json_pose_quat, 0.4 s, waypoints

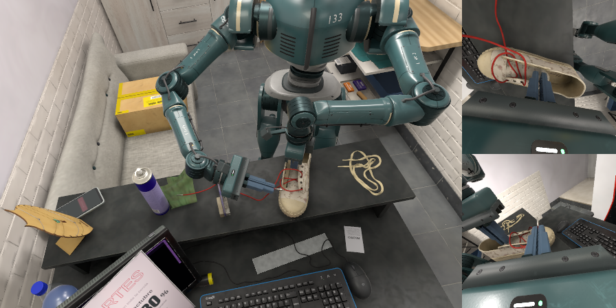R 545 -69 108, 7 97 -24, 98 -11 -15, 1. L 432 -7 79, -1 1 -100, -99 12 1, 5. Base. Camera 951 -30 785, -59 -19 -79, -20 98 -9
{"right": {"position": [0.545, -0.069, 0.108], "rotation": [0.453, -0.616, -0.492, -0.416], "gripper": 0.001}, "left": {"position": [0.432, -0.007, 0.079], "rotation": [0.001, 0.664, -0.747, -0.005], "gripper": 0.005}, "base": [0.000, 0.000, 0.000]}

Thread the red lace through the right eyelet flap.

{"right": {"gripper": 0.000}, "left": {"position": [0.433, 0.002, 0.077], "rotation": [0.001, 0.664, -0.748, -0.004], "gripper": 0.007}}
